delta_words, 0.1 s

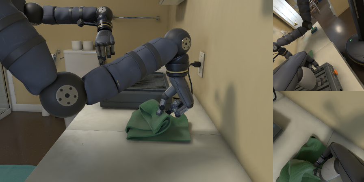R 93 260 607, -53 84 13, 84 54 -6, 3, tips 11 26 125, 18 43 123, 6 45 63, -10 43 56, -22 42 51. L -135 152 862, 7 100 -4, -4 4 100, 11, tips 15 -28 124, 15 -66 126, 6 -43 74, -10 -41 66, -21 -39 59. Camera 314, 0 29 96, 100 -1 0

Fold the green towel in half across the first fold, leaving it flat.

R right 3 down 1 near 1 tipaway 0 close 3t507539484i506474483m500500500r500500500l500500500 L right 0 open 1t500500500i500500500m500500500r500500500l500500500
